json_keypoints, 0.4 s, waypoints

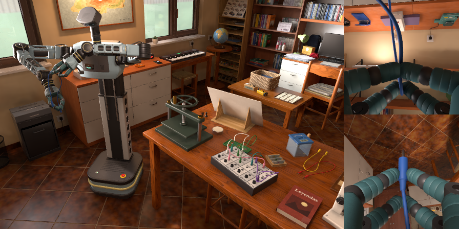R 484 -80 1053, 39 52 -76, -70 70 12, 5, tips 19 -9 131, 19 12 131, -19 5 130, -19 -5 130. L 551 -7 1288, 61 -61 -50, 71 71 0, 0, tips 19 4 109, 19 -7 109, -19 -6 129, -19 7 129. Base. Camera 1683 835 1730, -87 -16 -47, -19 98 0
{"right": {"points": [437.5, -141.6, 1144.7, 492.7, -88.3, 1051.6, 475.2, -71.0, 1054.5], "thumb": [18.6, -8.7, 131.1], "index": [18.6, 12.2, 130.6], "middle": [-18.6, 5.3, 130.0], "ring": [-18.6, -5.1, 130.0]}, "left": {"points": [477.1, 66.1, 1347.4, 557.7, -0.3, 1287.5, 543.6, -14.5, 1287.6], "thumb": [18.6, 3.9, 109.4], "index": [18.6, -6.8, 109.3], "middle": [-18.6, -6.3, 129.2], "ring": [-18.6, 6.9, 129.4]}, "base": [0.0, 0.0, 0.000]}

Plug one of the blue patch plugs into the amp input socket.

{"right": {"points": [435.9, -140.6, 1144.5, 490.7, -86.2, 1052.2, 476.6, -72.2, 1054.2], "thumb": [18.6, 6.2, 124.1], "index": [18.6, -12.9, 116.5], "middle": [-18.6, -15.2, 117.9], "ring": [-18.6, 15.2, 117.9]}, "left": {"points": [477.7, 66.3, 1347.0, 558.3, -0.2, 1287.1, 544.2, -14.3, 1287.2], "thumb": [18.6, -9.8, 97.3], "index": [18.6, 13.8, 87.4], "middle": [-18.6, -2.8, 127.7], "ring": [-18.6, 3.3, 128.0]}, "base": [9.3, -3.4, 0.017]}
